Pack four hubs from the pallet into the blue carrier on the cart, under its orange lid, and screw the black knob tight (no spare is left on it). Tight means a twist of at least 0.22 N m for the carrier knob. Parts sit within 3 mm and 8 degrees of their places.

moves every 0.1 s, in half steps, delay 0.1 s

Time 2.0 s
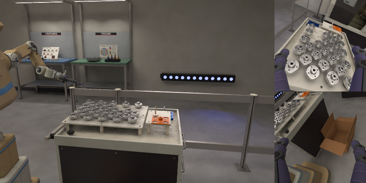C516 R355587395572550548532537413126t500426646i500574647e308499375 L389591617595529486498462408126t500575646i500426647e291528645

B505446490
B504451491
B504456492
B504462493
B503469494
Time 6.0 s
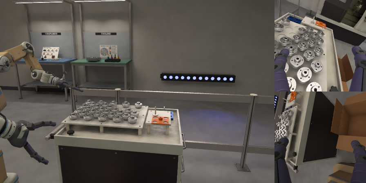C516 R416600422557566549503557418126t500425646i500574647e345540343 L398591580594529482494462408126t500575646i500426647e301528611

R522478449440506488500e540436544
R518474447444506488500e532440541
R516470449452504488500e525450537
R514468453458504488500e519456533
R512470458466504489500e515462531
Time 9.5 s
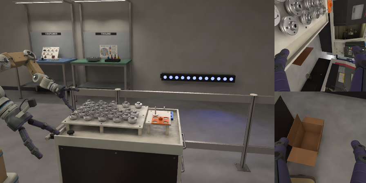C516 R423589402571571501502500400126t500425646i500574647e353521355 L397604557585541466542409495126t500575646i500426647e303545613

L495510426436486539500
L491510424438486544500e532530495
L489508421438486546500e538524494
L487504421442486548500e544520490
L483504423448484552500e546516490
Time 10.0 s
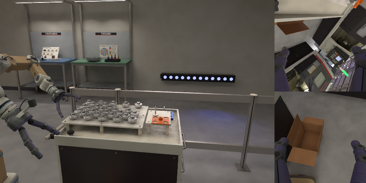C516 R423589402571571501502500400126t500425646i500574647e353521355 L396608537573547450568445549126t500575646i500426647e312552611

L481504427454484554500e551510488
R496498498 L481502435460482554500e553504486
L480502443464480555500e555496484
L478502451470478553500e553492484
L480500461478476551500e555486480
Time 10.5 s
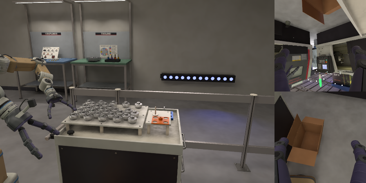C516 R423589402571571501502500400126t500425646i500574647e353521354 L391610518556558441569507572126t500575646i500426647e325553607

L481502471482472549500e555476478
L485502481488468546500e553474480
L488500494492466542500e547472476
L492500502496464538500e547464476
L496498512499462534500e543456476
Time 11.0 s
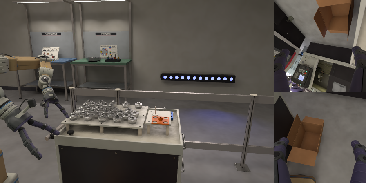C516 R423589402571571501502500400126t500425646i500574647e353521354 L386611513545572447535541584126t500575646i500426647e338546601

L499496520501458530500e539452474
L503492526505458524500e535456471
L507488530505458518500e533454471
L507488534505458514500e525452473
R498496500 L510484538506456510500e521452475
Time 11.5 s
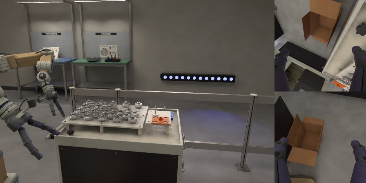C516 R423589402571571501502500400126t500425646i500574647e353522354 L388610521545583466491543590126t500575646i500426647e346533595

L512482543506458506500e517456475
L514476541504460502500e513456477
L514474539504462498500e511460478
L513476537504466496500e509468482
L513476535502470496500e505470482
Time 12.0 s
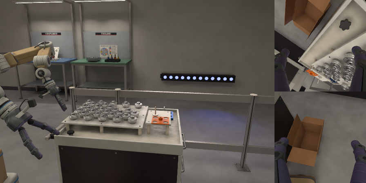C516 R423589402571571501502500400126t500425646i500574647e353521354 L392605533551585486457539581126t500575646i500426647e348522590

L511476530502474494500
L507478526502478494500
L505480520502482496500
L505484514502486496500
L504490508500490496500
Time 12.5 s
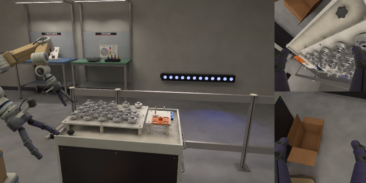C516 R423589402571571501502500400126t500425646i500574647e353521354 L395600540556583499442540571126t500575646i500426647e348517587

L500494504
hold
hold
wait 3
L496496498
L494494498
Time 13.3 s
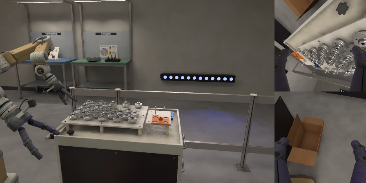C516 R423589402571571501502500400126t500425646i500574647e353521354 L396599541557582501441541569126t500575646i500426647e349516587

hold
hold
L498498500
L498500500t500496500i500505500
L498508500500496504500t500488500i500512500
L498518498498490510500t500488500i500512500
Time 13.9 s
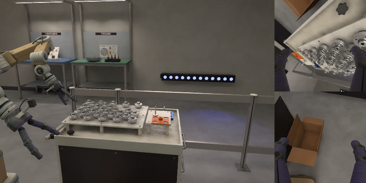C516 R423589402571571501502500400126t500425646i500574647e353521354 L395600541556583501439540569121t500569646i500432647e349516586

L496532498495484516500t500490500i500511500e519506483
L496544498493480520500t500493500i500511500e523514481
L498548498493478522500t500495500i500511500e525522483
L498550498493478522500t500495500i500511500e525526483
L496552498491476522500t500494500i500511500e523528485
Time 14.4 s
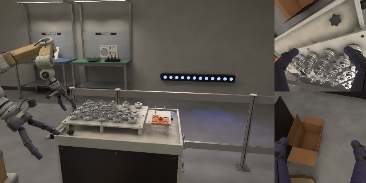C516 R423589402571571501502500400126t500425646i500574647e353522354 L395612541540592505421531553090t500556646i500449647e355521581

L496550498491478522500t500493500i500511500
L498548500493478522500t500492500i500511500
L498550498493478524500t500492500i500510500
L498550498491478522500t500492500i500505500
L498550498491478522500t500492500i500503500
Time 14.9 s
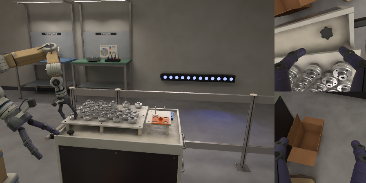C516 R423589402571571501502500400126t500425646i500574647e353521354 L394627540518598505407515533064t500544646i500464647e361530577

L498548500493478522500t500492500
L498546500493478520500t500499499i500506499
L498536500493484514500t500492499i500516497
L498524500496488510500t500497499i500504499
L498510500498494506500t500497500i500495500
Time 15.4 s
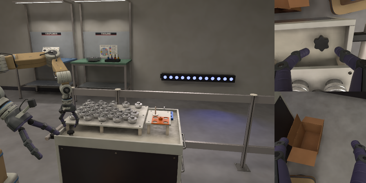C516 R423589402571571501502500400126t500425646i500574647e353521354 L394639540500600500401500515044t500535646i500474645e364539573

Li500491501
Li500494501
hold
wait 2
L496518502
L494538502500500498500e508522490
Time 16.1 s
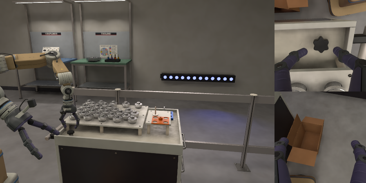C516 R423589402571571501502500400126t500425646i500574647e353521354 L394640540500600500401500515053t500535646i500465647e364540573

L496542502
L498530500
L496516500
hold
hold
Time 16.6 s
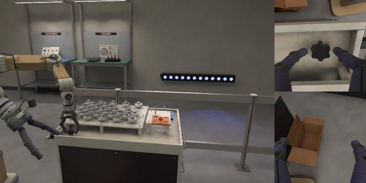C516 R423589402571571501502500400126t500425646i500574647e353521354 L394648540500600500401500515053t500535646i500465647e365544572

hold
Lt500495500i500505500
hold
Lt500495500i500505500
Lt500495500i500505500
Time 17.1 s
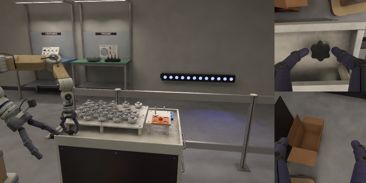C516 R423589402571571501502500400126t500425646i500574647e353521354 L394648540500600500401500515044t500530646i500470647e365544572

Lt500495500i500505500
Lt500495500i500505500
Lt500501500i500505500
Lt500496499i500507498
Lt500486495i500520493
Lt500477492i500531487
Lt500475490i500533485
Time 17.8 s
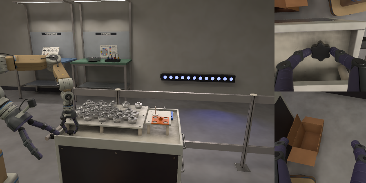C516 R423589402571571501502500400126t500425646i500574647e353521354 L394648540500600500401500515034t500526645i500475646e365544572

Li500533485
Lt500476491i500534485
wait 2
L498474500
L498448500500502498500
L498430500500504490500
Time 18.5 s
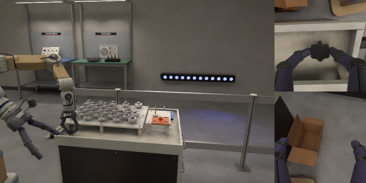C516 R423589402571571501502500400126t500425646i500574647e353521354 L394645540501600500401501515033t500524645i500475646e364541573

L498418500503506482500e481462531
L504416496503510474500
L512416494503512468500
L518420491503512466500
L525424487503512468500
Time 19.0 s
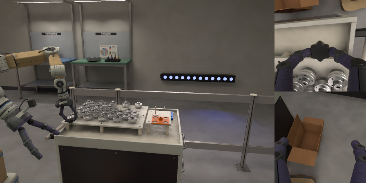C516 R423589402571571501502500400126t500425646i500574647e353521354 L396623539524597501405523523033t500525645i500475646e358530581

L527426487505512468500
L529424485503514466500e488464502
L529424485503514466500
L529426487503512468500
L531426487503512466500
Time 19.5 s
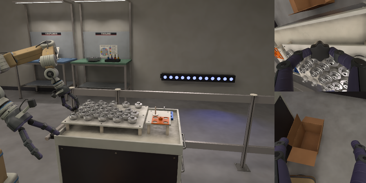C516 R423589402571571501502500400126t500425646i500574647e353521354 L405603535552585499421549536033t500525645i500475646e354521582

L529430487503512468500
L520444489503510476500
L514462493503506482500
L506480496500502490500
L500492498
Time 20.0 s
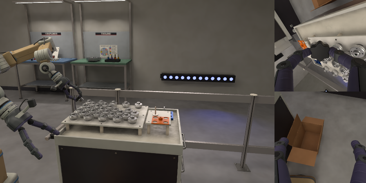C516 R423589402571571501502500400126t500425646i500574647e353521354 L412589532570571496437565543033t500525645i500475646e352518583

hold
hold
B500499500
B500495503
B500489509
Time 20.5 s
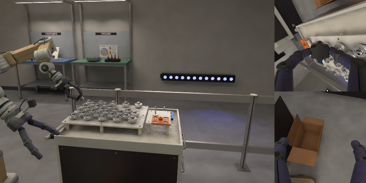C516 R424589402571571502503500400126t500425646i500574647e353521354 L412588532570571496437565542033t500525645i500475646e352518583

B500481516
B500472522
B501464528
B501458533
B501452538
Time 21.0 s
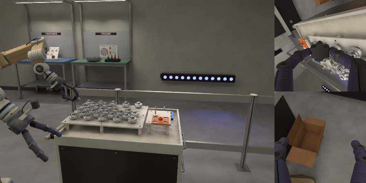C516 R430589397570571508512500401126t500425646i500574647e364522343 L407588526570571503433565537033t500525645i500475646e342518571

B502446543
B503440548
B503437550
B503433552
B503430555
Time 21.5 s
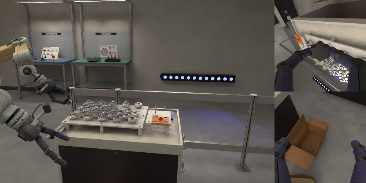C516 R444589391567571521530500404126t500425646i500574647e389521325 L397588513569571515428565524033t500525645i500475646e326518545

B503430556
B503430555
B503431554
B503432554
B503437551
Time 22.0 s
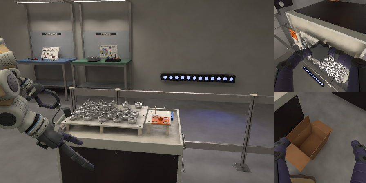C516 R461589385561571535549500413126t500425646i500574647e421521310 L390588495564571529424565508033t500525645i500475646e313518512

B502441547
B502445543
B502451539
B501456535
B501463529
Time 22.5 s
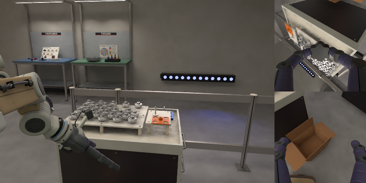C516 R475589384555571544562500422126t500425646i500574647e447521304 L387588481558571539424565496033t500525645i500475646e308518486

B501470523
B500479517
B500487511
B500494504
B500495503
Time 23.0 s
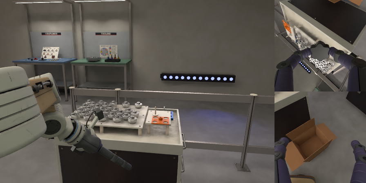C516 R479589384552571547567500426126t500425646i500574647e457521303 L386588476556571543424565491033t500525645i500475646e307518476

B501491506
B502484511
B502476516
B503469521
B504463525
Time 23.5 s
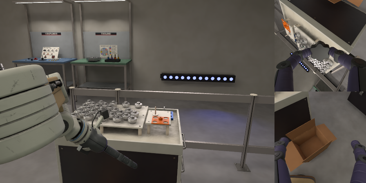C516 R485589384550571550570500429126t500425646i500574647e467522301 L388588471554571545425565488033t500525645i500475646e309518467

B505458529
B506452533
B506447536
L500496496 B507442539
B508438542
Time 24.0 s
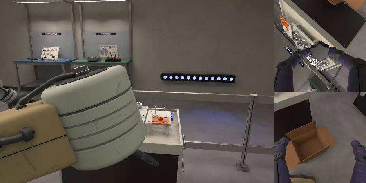C516 R500589385543571556579500439126t500425646i500574647e493521301 L392588459548571552427565478033t500525645i500475646e315518444

B508435544
B509432546
B509431546
B509430547
B509428548
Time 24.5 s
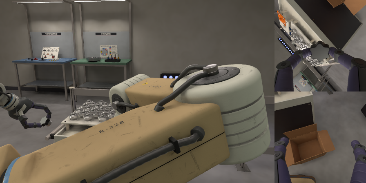C516 R521589390533571562588500453126t500425646i500574647e529521305 L402588443538571559432565466033t500525645i500475646e328518415

B509429548
B509431547
B509432546
B508434544
B507439541
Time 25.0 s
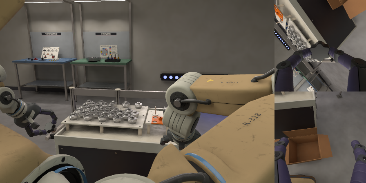C516 R541589398521571567595500470126t500425646i500574647e564521316 L415588429527571565439565454033t500525645i500475646e347518389

B507443539
B507447536
B506453532
B505457529
B504464524
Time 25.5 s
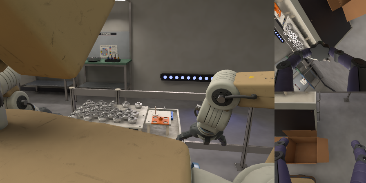C516 R555589406512571569599500483126t500425646i500574647e588521328 L425588420518571568446565446033t500525645i500475646e363518371

B503470520
B502477516
B501484511
B501491506
B501495503
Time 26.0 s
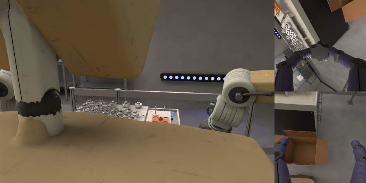C516 R560589410508571570599500488126t500425646i500574647e597521333 L430588417514571569449565444033t500525645i500475646e370518364

B500495503
B498491506
B498485510
B498478515
B497472519
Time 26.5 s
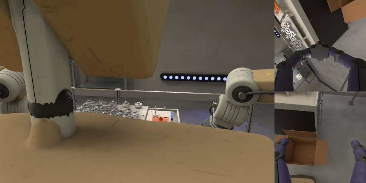C516 R562588411506571570600500491126t500425646i500574647e603521335 L432588414512571569451565442033t500525645i500475646e375518360

B496467523
B496462527
B496457529
B496451533
B495448536
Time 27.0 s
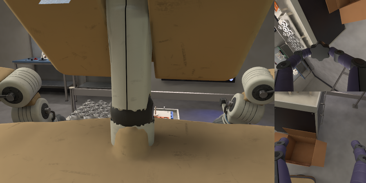C516 R571588415499571571600500502126t500425646i500574647e619521344 L441588404504571570457565437033t500525645i500475646e390518344

B495445538
B495441540
B495438542
B494435544
B494432546
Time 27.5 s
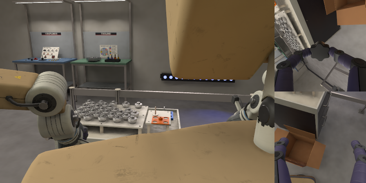C516 R583589422488571569598500518126t500425646i500574647e641521360 L456589391493571570468565431033t500525645i500475646e415518324

B495433546
B495431547
B494431547
B494431547
B495433545
